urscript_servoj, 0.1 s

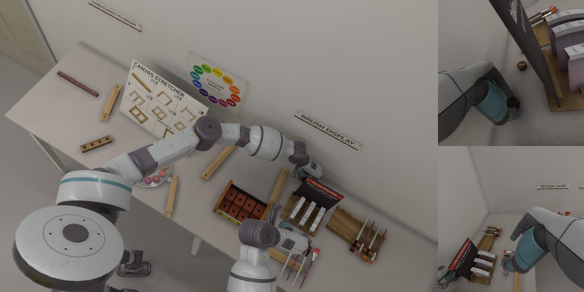R joints 96 19 -71 109 42 -99 123, 707 134 443, 31 48 -82, 82 -57 -2, 30, tips 21 23 153, 21 93 155, 9 54 93. L joints 80 44 -82 48 86 -38 -6, 901 491 26, -1 0 -100, -99 13 1, 14, tips 20 -32 153, 23 -79 154, 9 -54 81. Torso joints 547. Base. Camera 321 -143 1682, 7 42 -90, 99 4 10
servoj([1.6803, 0.3399, -1.2321, 1.8952, 0.7309, -1.7198, 2.1515]) # right
rq_move(190) # right
set_thumb([0.021, 0.023, 0.153]) # right
set_index([0.021, 0.093, 0.155]) # right
set_middle([0.009, 0.054, 0.093]) # right
servoj([1.3903, 0.7671, -1.4257, 0.8345, 1.5094, -0.6566, -0.0979]) # left
rq_move(225) # left
set_thumb([0.020, -0.032, 0.153]) # left
set_index([0.023, -0.079, 0.154]) # left
set_middle([0.009, -0.054, 0.081]) # left
set_torso([0.547])
set_base([0.000, 0.000, 0.0000])

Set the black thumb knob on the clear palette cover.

servoj([1.6804, 0.3397, -1.2322, 1.8973, 0.7308, -1.7215, 2.1529]) # right
set_thumb([0.021, 0.023, 0.154]) # right
set_middle([0.008, 0.054, 0.093]) # right
servoj([1.4191, 0.8217, -1.4405, 0.9372, 1.4488, -0.6828, 0.0081]) # left
rq_move(254) # left
set_thumb([0.024, -0.053, 0.148]) # left
set_index([0.026, -0.060, 0.148]) # left
set_middle([0.009, -0.054, 0.079]) # left
set_base([0.000, 0.000, -0.0001])
